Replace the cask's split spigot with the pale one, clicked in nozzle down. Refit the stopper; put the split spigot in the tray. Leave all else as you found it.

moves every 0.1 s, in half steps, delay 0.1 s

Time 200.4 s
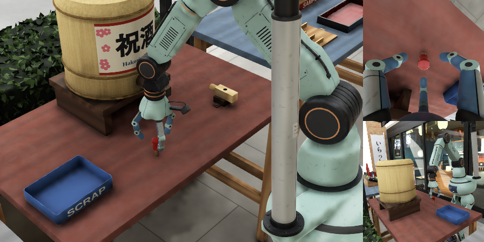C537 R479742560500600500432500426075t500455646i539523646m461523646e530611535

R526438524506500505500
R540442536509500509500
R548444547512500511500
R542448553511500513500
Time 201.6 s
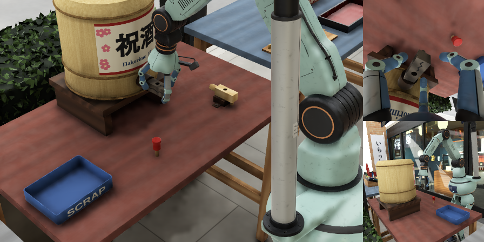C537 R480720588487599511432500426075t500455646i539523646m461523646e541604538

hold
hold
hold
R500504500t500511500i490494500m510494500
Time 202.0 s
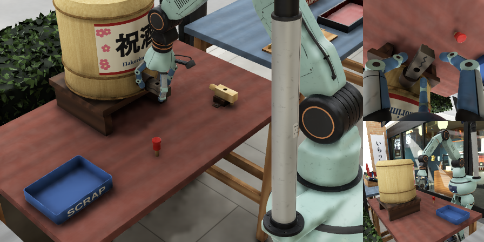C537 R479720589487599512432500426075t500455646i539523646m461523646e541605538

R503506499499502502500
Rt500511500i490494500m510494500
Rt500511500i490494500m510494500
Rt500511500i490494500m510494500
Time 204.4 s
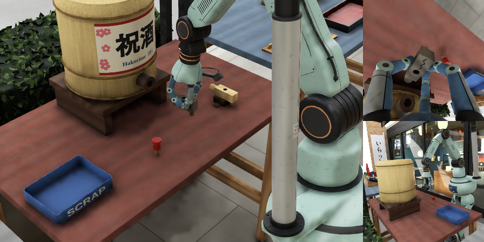C537 R501729580490599498431492428019t500471646i506510641m494510641e548602539

R557572543483500494500i494473487m505473488
R543568531488502496500
R525562517495502497500
R512548508498500499500
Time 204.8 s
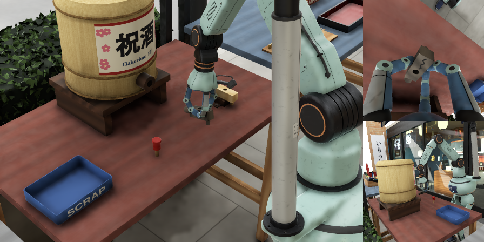C537 R513745589494599485430485430019t500470646i507509641m494509641e546613554

R504536502
R502524501i495474488
R500518500
hold
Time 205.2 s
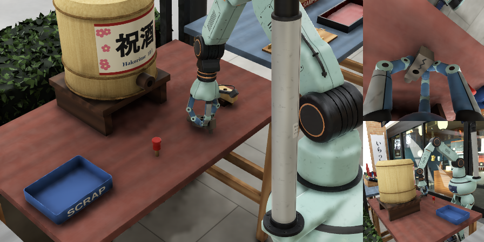C537 R515754590494598484430484431019t500470646i507509641m493509641e544619559

R500502500
hold
Rt500539477m504474489
Rt500531484i494481491m505481492
R500502500t500511496i497495498m502495498
Rt500499500i501500500m499500500
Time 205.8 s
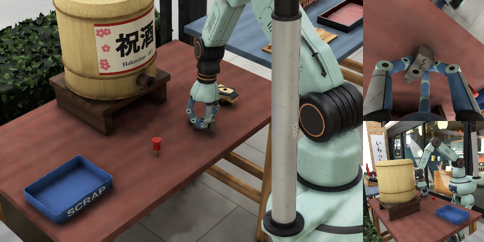C537 R515755590494599484430485431020t500469646i507510641m493510641e544620560

R499502502t500497500i503501500m497501500
Rt500495500i505502500m496502500
Rt500484500i526511504m474511504
R500496500t500471499i538517504m460518504
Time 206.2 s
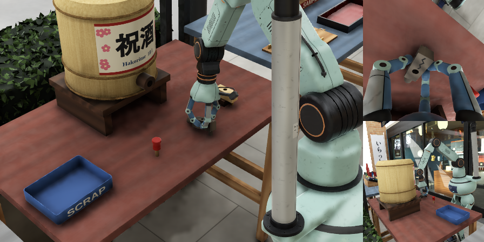C537 R515755590494599484430485431035t500462647i514513643m486513643e544620560

R501480498t500476500i535516504m464516504
R501460498t500490499
R502444501i510505500
R504438509t500502500
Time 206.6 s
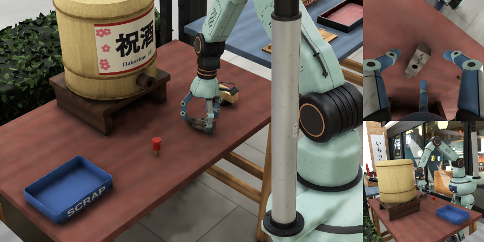C537 R515748590494599484430485431099t500441646i548529647m451529647e546615556

R515446528504500500500
R528462550511500501500m499500500
R540482570516500504500i501500500
R549494584520500506500
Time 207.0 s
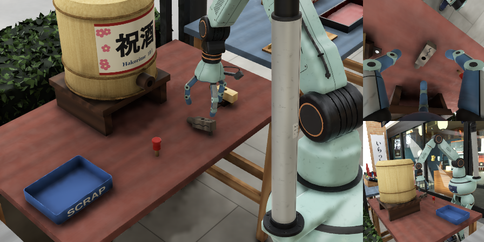C537 R519739598493599490430488430100t500441647i550529646m450529647e550611554

R551500589520500506500
R551500589521500504500
R546500580519500503500
R542498571517500502500
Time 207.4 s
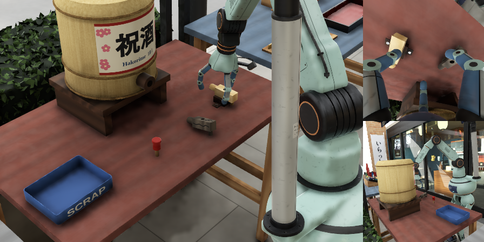C537 R531739620489599505430496428100t500441647i550529647m450529647e558613560

R531500554512500502500
R520500535510500503500
R509500518
hold
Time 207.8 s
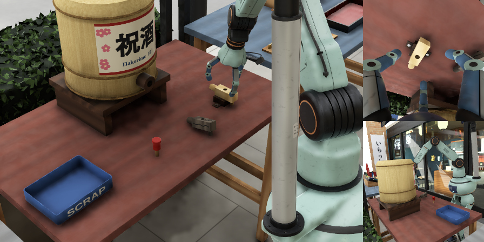C537 R535739628487598512430499428100t500441647i550529647m450529647e560614563

hold
hold
R498518504501500498500t500512500i490494500m510494500
R499538506502498496500
R499548506t500510500i490494500m510494500
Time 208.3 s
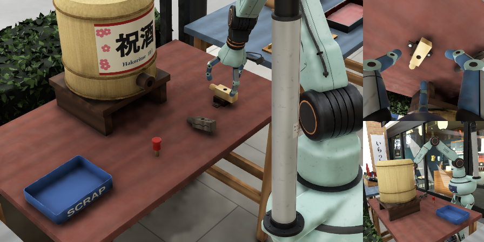C537 R535740629487598512430500428096t500444647i549528647m452528647e560615563

R497544505t500506500i490494500m510494500
R498540504t500511500i490494500m510494500
R500534500t500511500i490494500m511494500
R500520500t500512500i490494500m511494500
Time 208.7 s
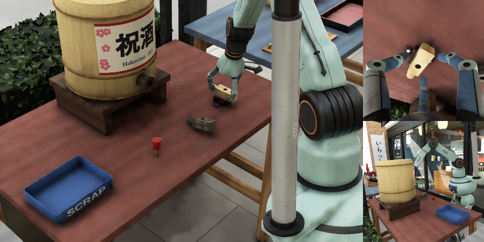C537 R535751630488599513431501428063t500460647i534520647m466519647e558622569

Rt500512500i490494500m511494500
Rt500512500i490494500m511494500
Rt500512500i489494500m511493500
Rt500500499i489493499m500499499
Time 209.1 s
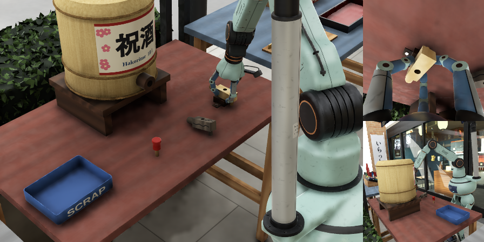C537 R535752630488599513431501428039t500472648i523514647m478514648e558623569

Rt500514494i486490492m515489491
Rt500527486i474482481m529481479
Rt500537478i469478472m536477470
Rt500537478i476478478m526478477
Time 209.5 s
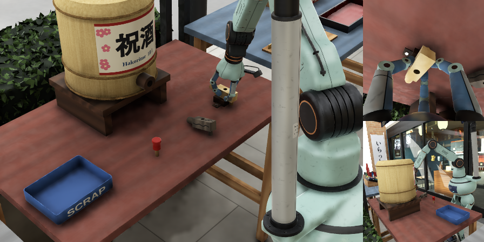C537 R535753630488599513431501428022t500472647i509512642m492512642e558623569

R500496500t500537479i479479480m521478480
R500480500t500536480m519478481
R499462497i479478480m519477481
R494450490i478479479m519477480
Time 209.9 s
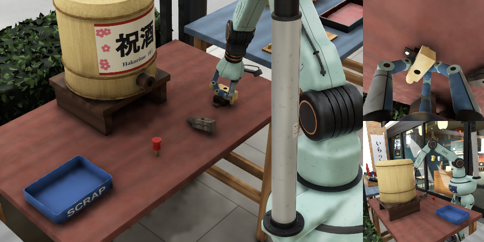C537 R535750630488598513431501428020t500473646i506512641m496512640e558620567

R487444482501498498500
R471448465m521478479
R458454447
R449462433
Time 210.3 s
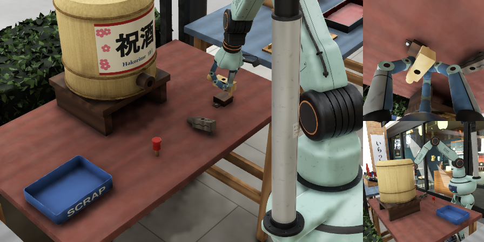C537 R531738624489598513432502427020t500473646i506512641m496512641e557611558

R444468429501500498500
R442470425
R441470427
R441468427500500500500
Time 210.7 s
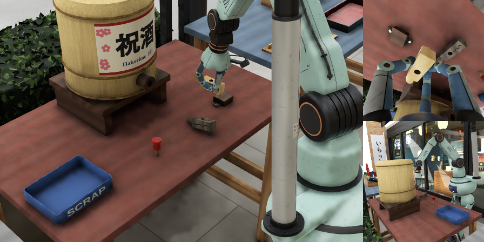C537 R520732611490598514431504427020t500473646i506512641m496512641e554605550

R441470427
R441470427500500500500
R441472431
R442478443500500500500
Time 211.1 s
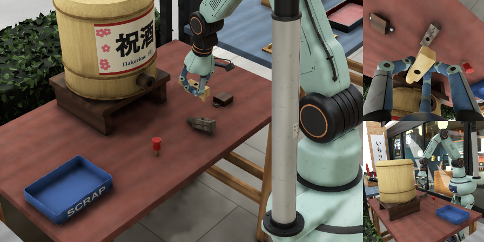C537 R507725594490598515431504427020t500473646i506512641m496512641e552600539

R444484456
R446490465
R450494474
R456496484
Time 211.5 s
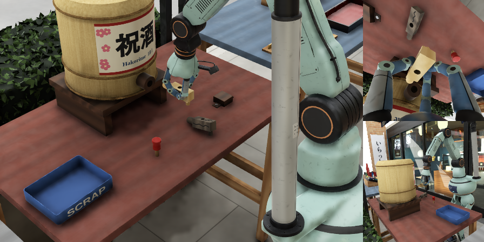C537 R494721583491598516431505428020t500473646i506512641m496512641e547599533

R467498490
R480500494
hold
hold
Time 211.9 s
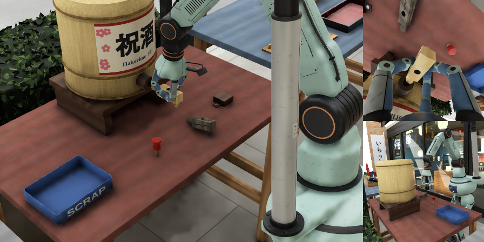C537 R488721581491598515431505427020t500473646i506512641m496512641e545600533

hold
hold
R497500505
R495500511500502500500
R492500512
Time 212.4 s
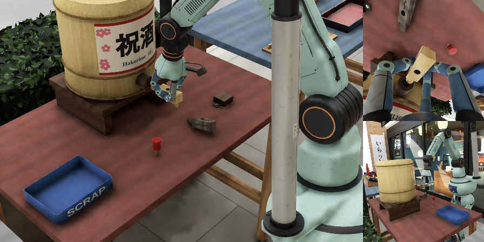C537 R487721582490598515431504428020t500473646i506512641m496512641e545600533

R493500510500502500500
R493500510500502500500
R491500509
R491500509
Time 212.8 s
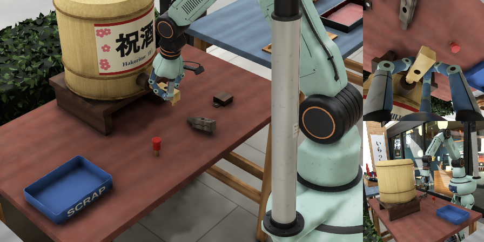C537 R486721584491598515430504429020t500473646i506512641m496512641e543601534

R491500509
hold
hold
hold
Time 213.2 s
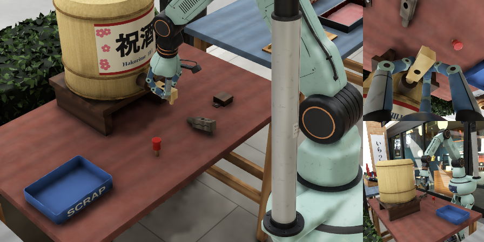C537 R484721585491598515430504429020t500473646i506512641m496512641e543602535

hold
R488500510
R479498519
R477500522
R481500519
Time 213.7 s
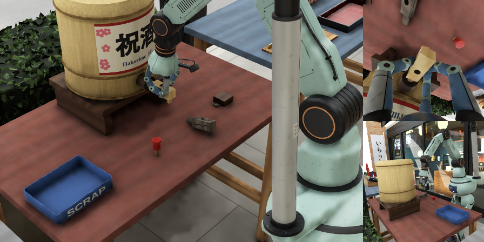C537 R481721588491598515430504429020t500473646i506512641m496512641e541604537

R486500515
R486500513
R486498515
R481498519
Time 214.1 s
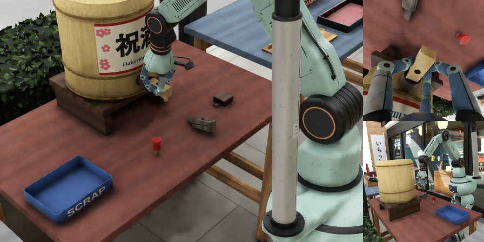C537 R479721590491599515430504429020t500473646i507512641m497512640e539606538

R477498522
R473498527
R471498530
R471498530i474479477
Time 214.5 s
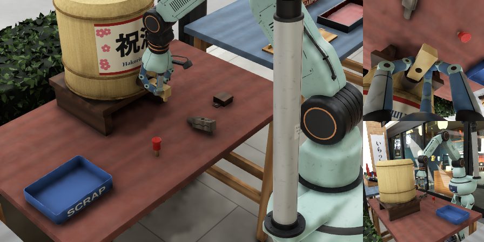C537 R478721591492599514429504429021t500473646i510512642m500512640e537608540

hold
hold
R490498511
R498498504
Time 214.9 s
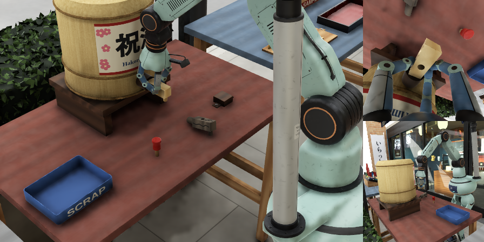C537 R476721592492599514429504429021t500473646i511512642m500512640e537609540

R503498499
R505498498
R504498497
Ri475478477
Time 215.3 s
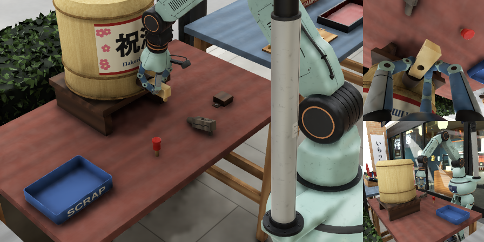C537 R477721592491598515430504429021t500473646i509513642m499513640e538607539

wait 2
R503500499t500519492i486488490m511489491
R502500501t500501500i499500500m501500500
Rt500498500i502501500m498501500
Rt500496500i503502500m497502500
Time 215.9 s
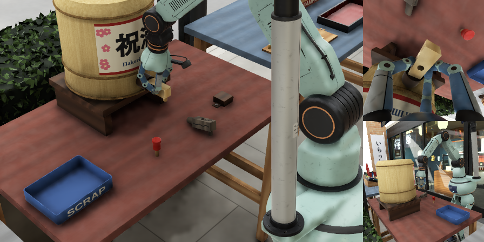C537 R477721592490598515430504429022t500473647i509513642m499514640e538607539

Rt500490499i512504501m484506502
R504500497t500477500i525511503m467512505
R514500485t500483500i528509503m463510505
R528498472t500491500i520506502m475505503
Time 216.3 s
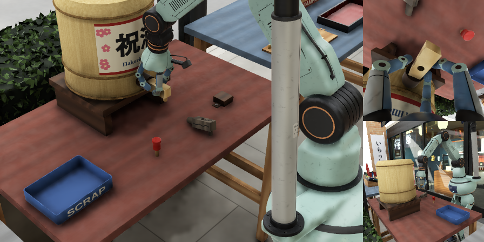C537 R477721592491598515430504429046t500461647i521518644m484519643e538607539

R541498460
R549500453
R551502450
R544506446498500499500
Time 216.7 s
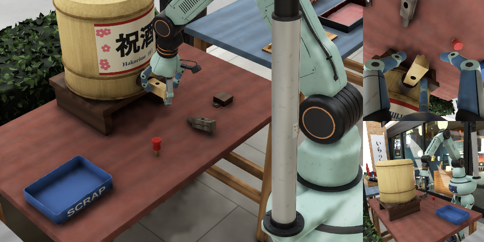C537 R487721582490598516430504429080t500452647i541524646m459524646e545600533

R518518444494500495500
R490530441488500492500
R464544443485498490500
R448550448484498492500
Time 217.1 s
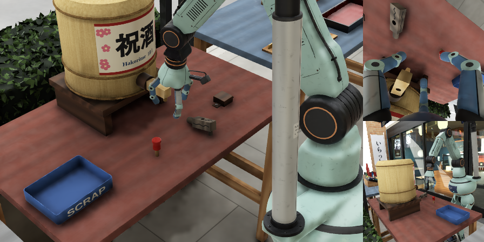C537 R490725571493599512430504429080t500452647i541524646m459524646e544599531

R448550457486498493500
R459548466488498494500
R477542479493498496500
R488534492
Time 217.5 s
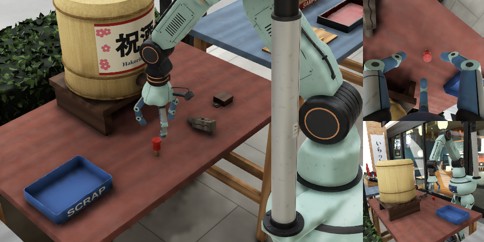C537 R480737561500600501432501427080t500452647i541524646m459524646e531609534

R496520498
hold
hold
hold
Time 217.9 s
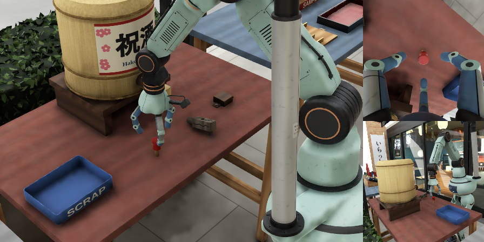C537 R479740560500600500432500427080t500452647i541524646m459524646e529611534

hold
R500512500t500506500i495496500m505496500
R500526500498500499500t500512500i490493500m510493500
R499534502t500512500i490494500m510494500
R499534502t500512500i490494500m510494500
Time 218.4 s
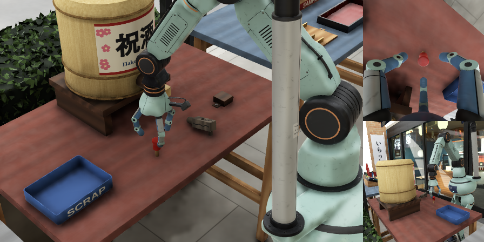C537 R479743560500600500432500427070t500457647i537521646m463521646e528613535

R500530500t500512500i490494500m510494500
R500524500t500512500i490494500m510494500
R500514500t500512500i490494500m510494500
Rt500512500i490494500m510494500
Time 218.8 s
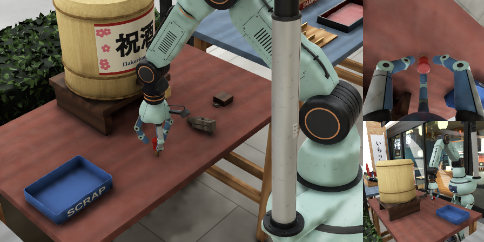C537 R479750560500600500432500427037t500474647i523513646m477513646e525617537

Rt500505500i490495500m510495500
Rt500505500i496498500m504498500
Rt500502499
Rt500511495i489494493m511494493
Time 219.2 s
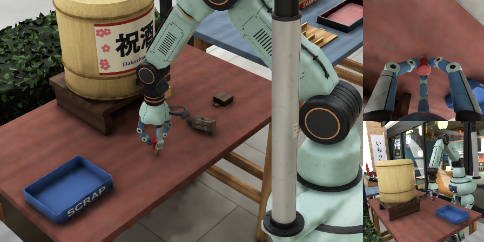C537 R479750560500600500432500427021t500482647i517509647m483509647e525617537

Rt500518490i478487485m522487485
R500496500t500522487i472484480m528484480
R500480500
R500460500
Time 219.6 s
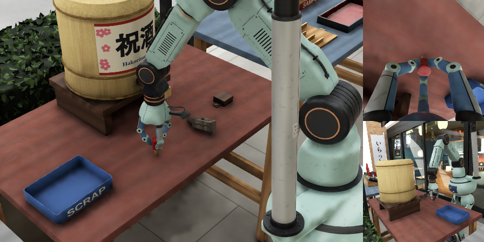C537 R479750560500600500432500427018t500485646i515508646m485509646e525616537

R501444503t500521488
R501434507
R498420512
R498408517
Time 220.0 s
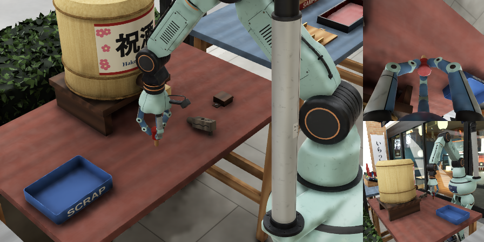C537 R479737561500600500432500427017t500485646i515509646m485509646e532608533

R499404520
R500404522
R499408529
R498414539
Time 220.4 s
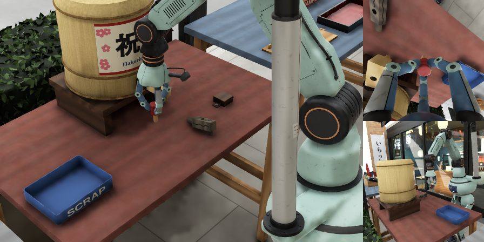C537 R479715566500600500432500427017t500485645i515509646m485509646e541601530

R498436548
R498458555500500500500
R497478562
R497490563
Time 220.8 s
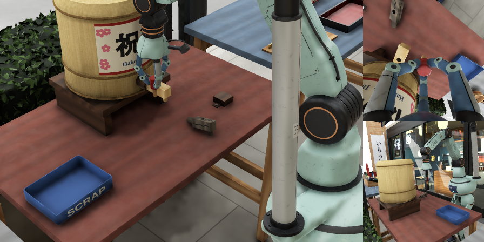C537 R478703577500600500432500427017t500485645i515509646m485509646e542601533

R498500553
R500502538
R499502520
R499500506
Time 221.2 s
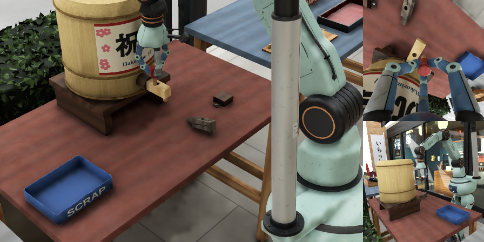C537 R478702587500600499432500427017t500485645i515509646m485509646e540605537

hold
hold
R503502511499500502500
R507502522501500503500
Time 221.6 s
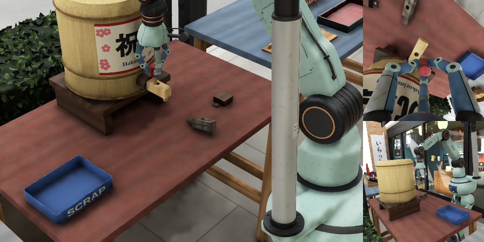C537 R478703588500600499432499427017t500485645i515509646m485509646e540605538

R508504524501500503500
R507506522
R504510513499500502500
R502512505
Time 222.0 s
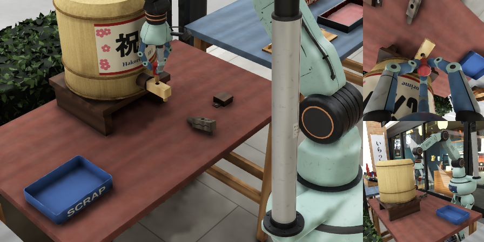C537 R479704593498600499432498427017t500485645i515509646m485509646e541606540

R502512501
R500512500
hold
hold
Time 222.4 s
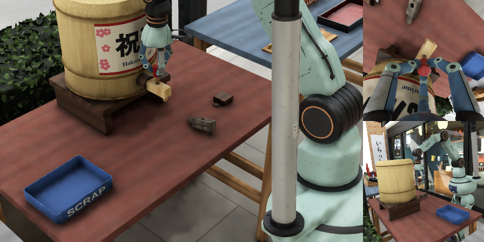C537 R479706593498600499432498427017t500485645i515509646m485509646e540607541

R500500500
hold
R500502500
R500512500
R500522500
R502526501
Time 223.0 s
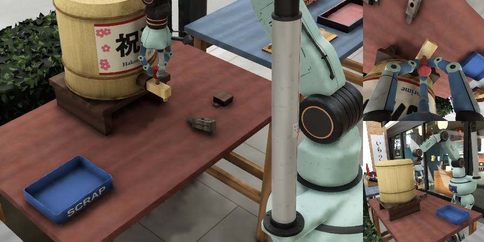C537 R479709593498600499432498427017t500485645i515509646m485509646e540607541

R502524501
R500518500
R500514500
hold
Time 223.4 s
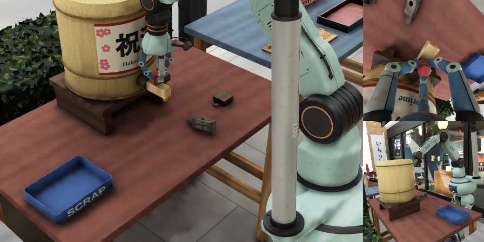C537 R480713593498600499432498427017t500485645i515509646m485509646e539609542

hold
R500504500t500516492i479489487m521487487
Rt500505498i492496497m508495497
Rt500499500i501500500m499500500
Rt500497500i503501500m498502500
Rt500495500i504502500m496502500
R500504500t500481500i515509500m485509500
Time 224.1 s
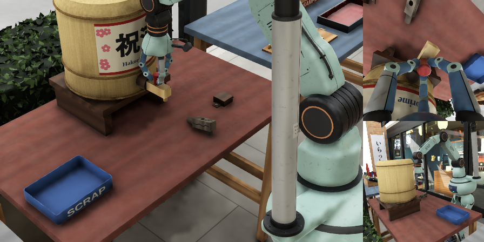C537 R480713593498600499432498427022t500483646i517509646m483510646e539609542

Rt500471500i525515500m475514500
R500496500t500465500i530518500m470517500
R500480500i521512500
R502462501t500488500
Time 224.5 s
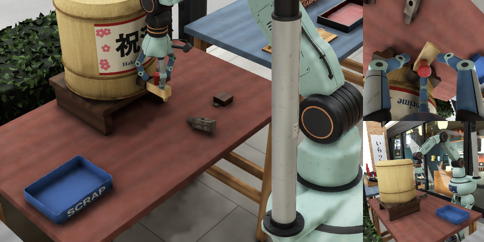C537 R480713593498600499432498427084t500449647i543525647m457525647e539608542

R513448500
R530448499499500502500
R559464499496502503500i501501500
R586484499496502503500
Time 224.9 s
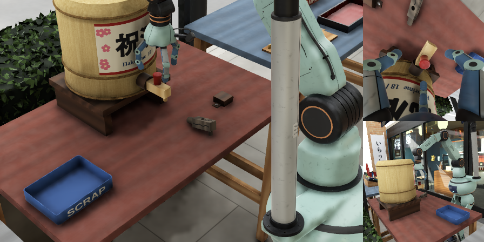C537 R483704593497600499432498427100t500442646i550529647m450529646e543604539

R599498499496502503500
R601512500494502504500
R586538504494502504500
R564566506494502504500
